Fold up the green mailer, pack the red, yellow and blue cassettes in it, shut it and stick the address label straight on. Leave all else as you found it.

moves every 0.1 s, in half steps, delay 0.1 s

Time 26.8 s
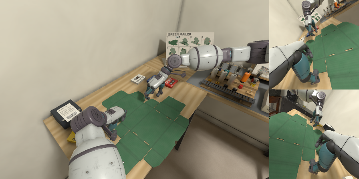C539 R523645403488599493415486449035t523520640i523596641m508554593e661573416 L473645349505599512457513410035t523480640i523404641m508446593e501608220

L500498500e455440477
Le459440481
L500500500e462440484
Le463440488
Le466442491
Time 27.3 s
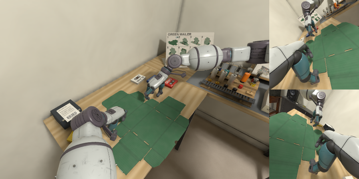C539 R523645403488599493415486449035t523520640i523596641m508554593e661573416 L473645349505599512457513411035t523480640i523404641m508446593e490592214

L500500500e469442494
Le473442498
Le473442501
L503500500e475444503
L501502499e479452504
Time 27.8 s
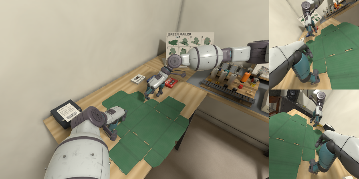C539 R523645403488599493415486449035t523520640i523596641m508554593e661573416 L473645349505599512457514411035t523480640i523404641m508446593e482577214

Le489470503
hold
hold
hold
hold
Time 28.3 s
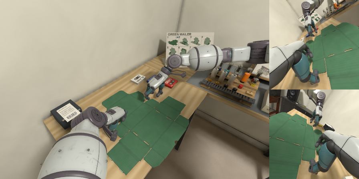C539 R523645403488599493415486449035t523520640i523596641m508554593e661573416 L474645349506599513457514411035t523480640i523404641m508446593e479570214

R500510500501500499500 L500510500
R499522499 L500522497497500500500
R497530497501500496500 L500530497496500501500
R499530499 L499528499
R499526499503500497500 L500528497499500501500
R501524499 L500524497497500500500
